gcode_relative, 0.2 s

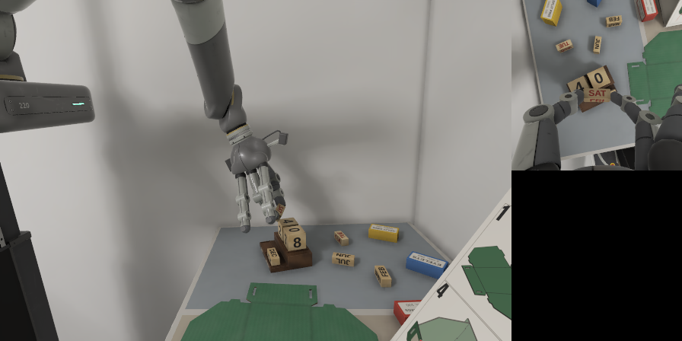R 552 188 141, 41 -7 -91, -22 -98 -2, 45, tips 0 -34 176, 30 126 155, 0 34 179, -30 127 155. Base. Camera 582 -465 392, -11 96 -24, 99 10 -6

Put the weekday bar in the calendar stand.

G91 G1 X-17.8 Y14.7 Z-16.0 A-1.4 B-9.1 C10.3 S29.8
